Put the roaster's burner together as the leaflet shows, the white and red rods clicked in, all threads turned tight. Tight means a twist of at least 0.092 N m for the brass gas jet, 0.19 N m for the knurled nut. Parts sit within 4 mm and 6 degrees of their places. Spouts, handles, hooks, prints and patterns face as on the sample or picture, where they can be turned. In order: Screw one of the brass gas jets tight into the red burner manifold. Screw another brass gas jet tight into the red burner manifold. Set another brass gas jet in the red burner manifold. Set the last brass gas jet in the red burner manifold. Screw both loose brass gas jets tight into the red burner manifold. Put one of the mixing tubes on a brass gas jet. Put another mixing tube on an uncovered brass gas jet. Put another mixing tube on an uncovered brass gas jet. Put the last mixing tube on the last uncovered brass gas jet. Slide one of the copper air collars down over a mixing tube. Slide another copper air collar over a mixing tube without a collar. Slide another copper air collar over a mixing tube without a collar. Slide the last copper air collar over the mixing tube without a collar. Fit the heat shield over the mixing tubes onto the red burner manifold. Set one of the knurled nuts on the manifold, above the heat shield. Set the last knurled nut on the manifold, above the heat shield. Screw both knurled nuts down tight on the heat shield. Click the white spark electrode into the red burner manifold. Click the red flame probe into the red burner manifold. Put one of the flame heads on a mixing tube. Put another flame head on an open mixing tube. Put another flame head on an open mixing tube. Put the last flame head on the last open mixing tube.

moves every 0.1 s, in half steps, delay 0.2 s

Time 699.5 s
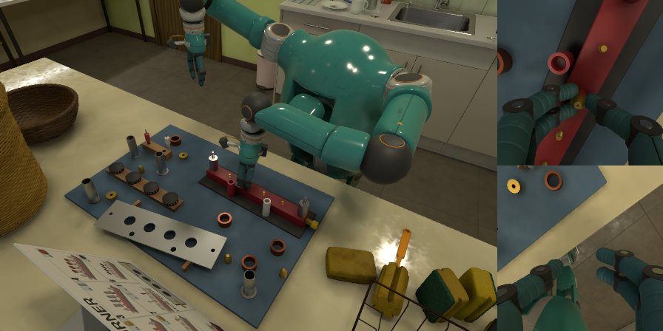C542 R465618491500600500463500593034t500473646i512525647m488525647e464577563 L504655410492600499531503595005t500513645i512490646m488490645e568595365

L499498499500504500500i500516493m500513495
hold
Lm500512495
L497500500500508500500
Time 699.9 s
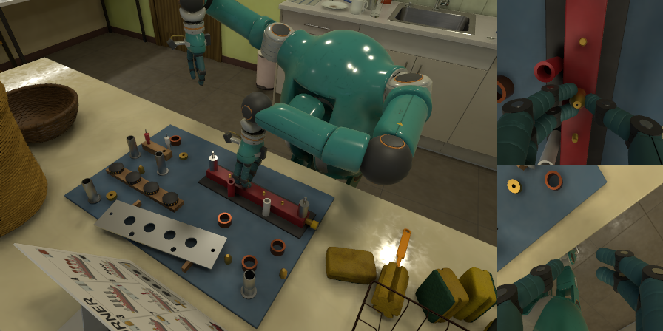C542 R465618491500600500463500593034t500473646i512525647m488525647e464577563 L505655410492600499555505584005t500512644i512489646m488491645e568595365

L499500499497544500500e501494499
L499500499494576500500t500480490i500515493m500510495
L497500500496558502500
L496498502499522501500t500481491i500517493m500507497
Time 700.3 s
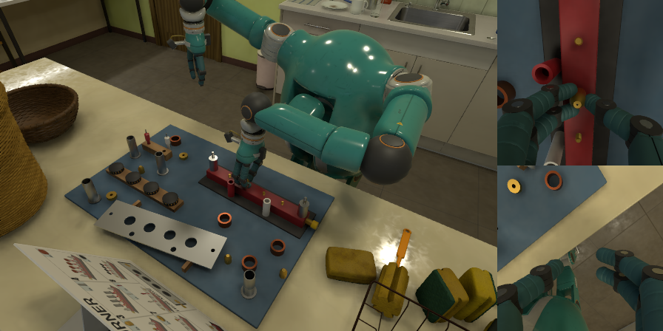C542 R465618491500600500463500593034t500473646i512525647m488525647e464577563 L505655410493600499566505575004t500512644i512489646m488492645e568595365

L496498502
hold
L496500502500508500500t500483492i500518492m500505498
L496500502497546500500
